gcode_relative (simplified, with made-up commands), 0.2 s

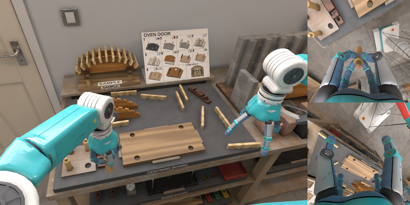R 353 22 1112, 0 0 -100, 0 100 0, 126, tips 0 -73 123, 72 0 123, 0 72 123, -72 0 123. L 357 455 1007, 0 -1 -100, 45 -89 1, 15, tips 0 13 122, 14 0 122, 0 -15 122, -14 0 122. Base. Camera -22 353 1551, 76 -8 -64, -8 -100 3

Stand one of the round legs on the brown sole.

T2 G91 G1 X0.4 Y-1.8 Z-0.2 A-0.9 B-1.0 C-0.3 S0.2
